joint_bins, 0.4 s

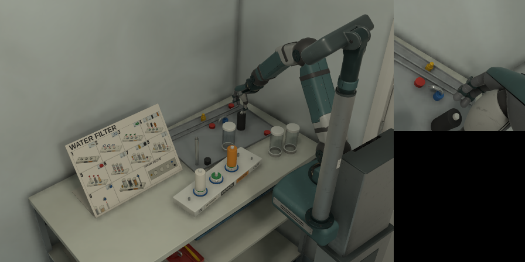R joints 10 30 107 7 2, 634 -84 164, -1 3 -100, 98 -21 -2, 54, tips 15 12 124, 24 81 125, 6 81 126. Torso joints 691. Base. Camera -696 1084 1378, 65 -46 -61, -58 -81 -1

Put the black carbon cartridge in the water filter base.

137 159 100 124 120 143 128 128 128 128 128 128 128 128 128 128 128 128 128
